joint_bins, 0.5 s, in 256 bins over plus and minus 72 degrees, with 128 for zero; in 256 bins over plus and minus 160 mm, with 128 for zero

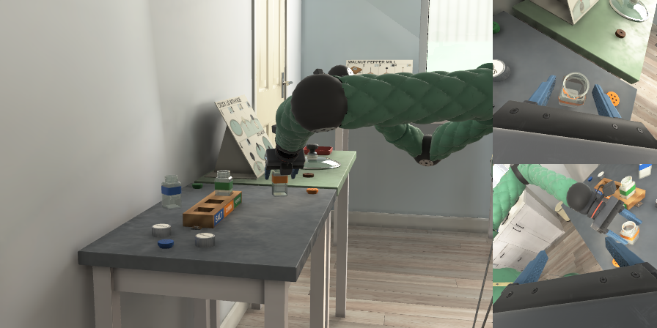R joints 49 39 -36 120 -76 72 -5, 650 -47 1006, -9 87 -49, 91 -13 -39, 110. L joints 91 46 -106 113 -112 26 20, 779 34 824, 39 -66 -64, -86 -51 0, 70. Torso joints 549. Camera 112 1831 1188, 39 -90 -17, -92 -40 -1

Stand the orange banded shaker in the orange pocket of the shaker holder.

128 128 128 128 128 128 128 255 125 127 129 126 125 128 129 163 128
